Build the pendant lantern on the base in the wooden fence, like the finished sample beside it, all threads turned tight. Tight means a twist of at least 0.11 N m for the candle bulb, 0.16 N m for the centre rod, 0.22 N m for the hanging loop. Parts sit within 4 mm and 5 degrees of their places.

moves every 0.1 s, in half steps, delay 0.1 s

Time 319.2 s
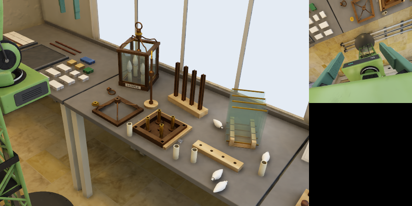C533 R415619610500600500569500427104e361467560

hold
R500504500
R500512500e500512500
R500522500e499524499
R500532500e497536497
R500542500e501540501
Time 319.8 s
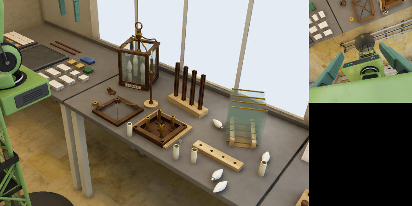C533 R415623610500600500569500427104e362469561

R500552500e507544507
R500550500e506542506
R500544500e501542501
R500540500e499542499
R500540500e499542499
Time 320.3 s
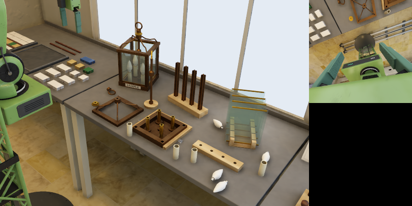C533 R415636610500600500569500427104e363480562

R500542500e500542500
R500544500e501542501
R500540500e499542499
R500540500e499542499
R500542500e500542500
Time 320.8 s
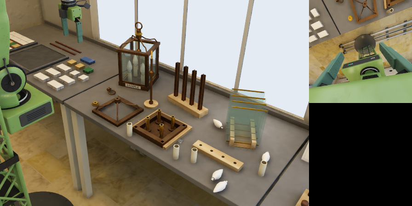C533 R415647610500600500569500427104e363492562

R501542501e500542500
R500540500e499542499
R499540499e499542499
R500542500e499542499
R500542500e500542500
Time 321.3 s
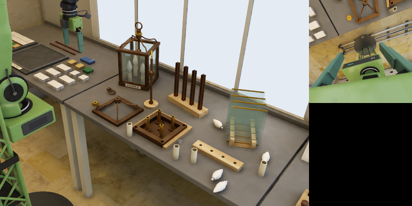C533 R415658610500600500569500427104e363503562

R500540500e500542500
R500536500e496540496
R500528500e490540490
R500518500e492526491
hold
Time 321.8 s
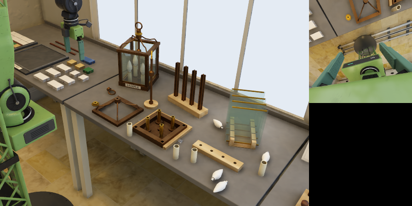C533 R415668610500600500569500427104e362514561

hold
hold
hold
hold
B500502496
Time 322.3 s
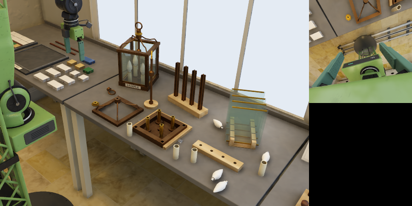C533 R415668610500600500569500427104e361515560

B500507488
B500514477
R499500501 B500520466
B499526456
B498532446
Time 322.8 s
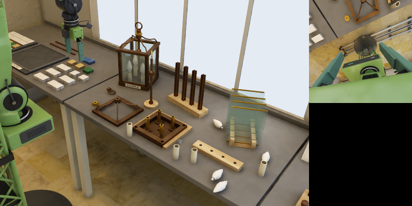C533 R415668609500600500563500422104e359515563

B496538438
B494542432
B492545427
B488547423
B485548420
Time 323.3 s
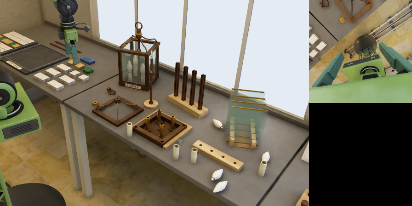C533 R412668603499600500542500409104e347515572

B483547420
B480545421
B478542424
B477539428
B477534434
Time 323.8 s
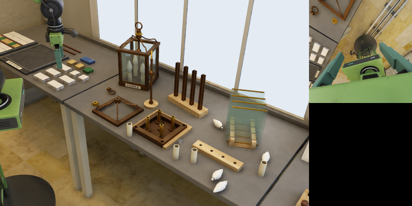C533 R400668593500600500514500401104e329515582

B478529440
B481523449
B484518458
B487513469
B491508480
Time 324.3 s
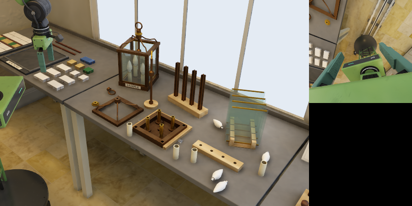C533 R388668585500600500494500400104e316515589

B496504491
hold
hold
hold
hold
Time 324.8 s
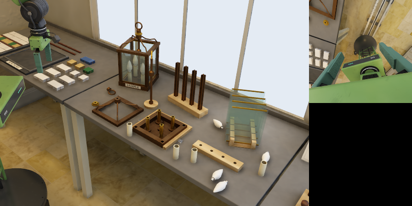C533 R386668584500600500492500400104e314515590

R516510499500500500460
R535524496500502500460
R565542496500502500460
R582556493500502500460
R595564492500504500469
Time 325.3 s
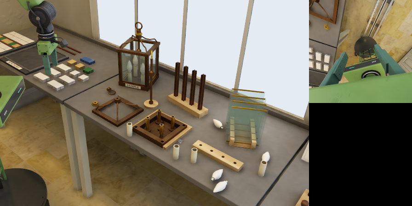C533 R396674583500600500491500400070e326516589

R601566492
R603568492499504499500
R606570492499504499500
R606570492501504499500
R605570491501504499500
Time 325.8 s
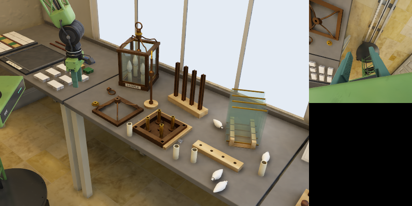C533 R423693581499600500487500401046e365527586

R608570491500504497500
R609570492499504499500
R608570491499504499500
R606570492500504497500
R605572491500504497500
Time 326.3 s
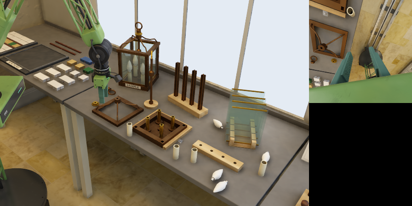C533 R452712578499600500483500401046e398543583

R602574491499504499500
R592578492500504500500
R578574494
R551562495500502497500
R527544499
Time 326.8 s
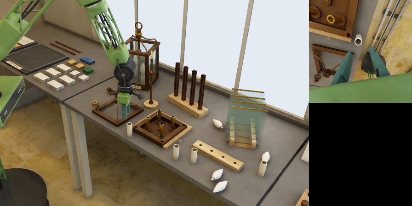C533 R476732576499600500480500402046e423564580

R510522499
hold
hold
hold
hold
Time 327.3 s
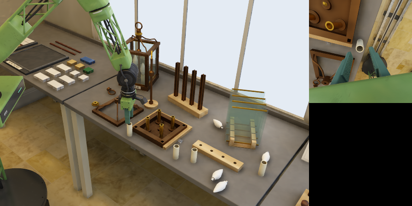C533 R478736576500600500480500402046e428569580

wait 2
R500516503
R501534504
R503546503
R500544500
R500536500
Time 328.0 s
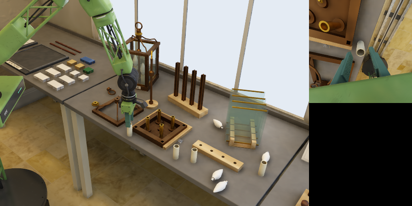C533 R478743576500600500480500402046e432573580

R500524500
R500512500
hold
hold
R500500500500500500476
R500500500
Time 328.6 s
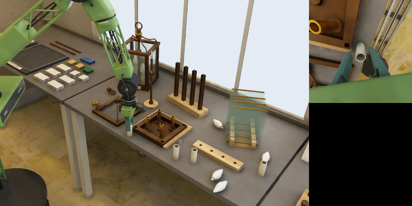C533 R478748576500600500480500402046e435577580

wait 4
R500500500500500500497
R500500500500500500497
R500500500500500500497
R500500500500500500497
hold
hold
hold
R500482500
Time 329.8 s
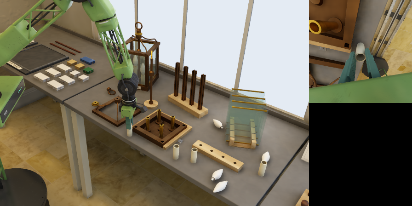C533 R478748576500600500480500402025e435577580

R501460501
R504432504
R511414509
R524408516
R539418526
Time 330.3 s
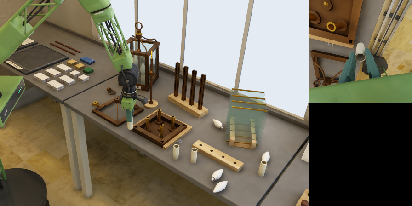C533 R479735577500600500480500402025e427568581

R564438544
R584456558
R596476565
R596490565
R589506561
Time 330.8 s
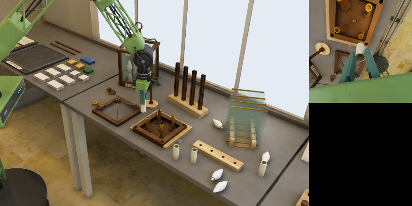C533 R497720589500600500480500402025e425566590

R577518554
R550528535
R525530517
R508520506
hold
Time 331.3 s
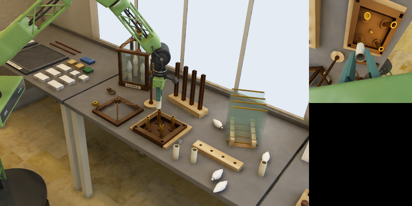C533 R514724601499600500480500402025e435576597

hold
hold
hold
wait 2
R501502499
R501506499
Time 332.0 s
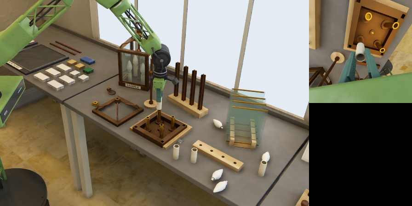C533 R514725601500600500480500402025e436577597

R503510500
R501512501
R500512500
R500510500
R500508500
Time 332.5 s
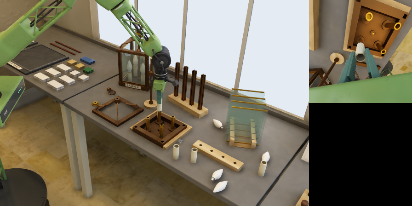C533 R514728601500600500480500402025e437579597

hold
hold
hold
R500518500
R500534500
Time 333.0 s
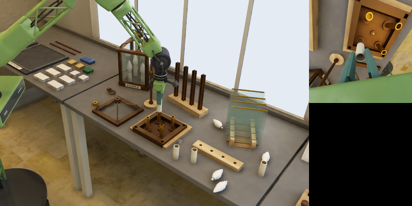C533 R514729601500600500480500402025e437579597

R500548500
R500550500
R500548500
R500542500
R500530500
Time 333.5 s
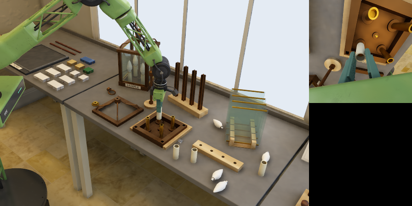C533 R514742601500600500480500402025e443586598

R500518500
R500508500
R500504500500500500513
hold
hold
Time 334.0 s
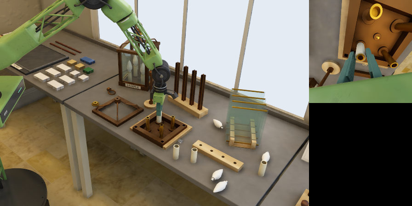C533 R514745601500600500480500402034e445589598

hold
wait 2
R500480500
R500462497500500500508
R502450484
R509452466500504500500
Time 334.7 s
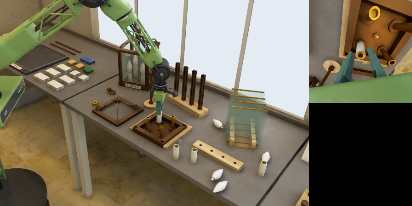C533 R514741601500600500480500402038e443587597

R520460434500508500500
R526472406500510500500
R530484387500512500500
R532488383500514500500
R533494382500514500500
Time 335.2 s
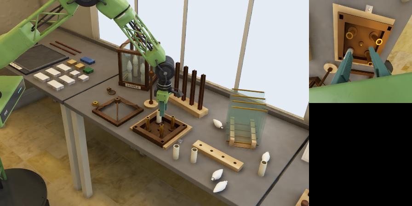C533 R519732581500600500473500404046e441584585

R532500380500514500500
R532502380500514500500
R533506382499514499500
R529516392499512499500
R524524407500510500500
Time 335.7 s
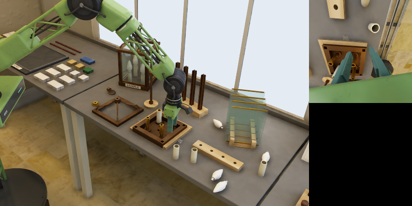C533 R528731549500600500461500408046e444591565

R517528437500508500500
R511530468
R504518490
R500506497
hold
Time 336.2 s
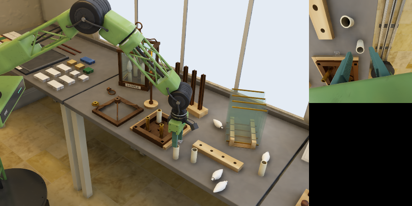C533 R532738535500600500455500410046e447599555

hold
hold
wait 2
R500514503
R499528504
R499540504
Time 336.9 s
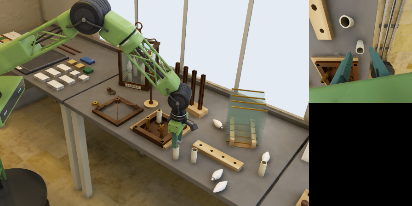C533 R532740535500600500455500410046e447599555

R500538503
R501532501
R500524500
hold
R500502500
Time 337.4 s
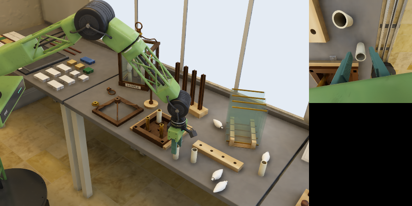C533 R532748535500600500455500410046e450605555

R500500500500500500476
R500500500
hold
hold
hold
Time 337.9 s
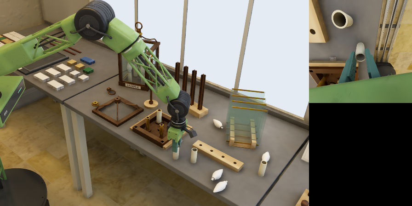C533 R532748535500600500456500410024e450605555

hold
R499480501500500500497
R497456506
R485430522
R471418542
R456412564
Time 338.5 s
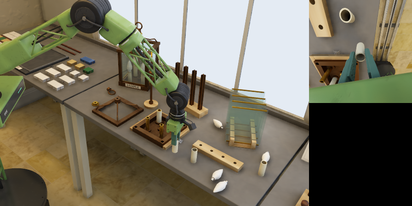C533 R530738539500600500455500410024e447599557

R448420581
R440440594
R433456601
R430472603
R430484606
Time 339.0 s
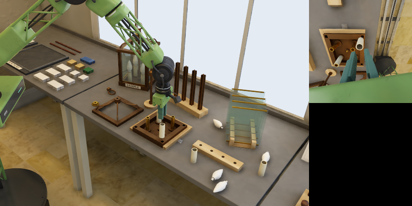C533 R514720562500600500455500410021e434577571

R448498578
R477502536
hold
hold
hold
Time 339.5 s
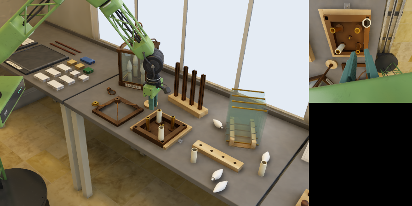C533 R506720575500600500455500410021e429570581

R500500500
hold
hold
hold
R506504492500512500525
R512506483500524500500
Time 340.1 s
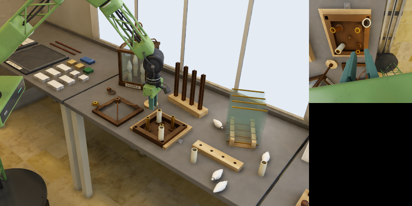C533 R506720575500600500456500410021e429570581

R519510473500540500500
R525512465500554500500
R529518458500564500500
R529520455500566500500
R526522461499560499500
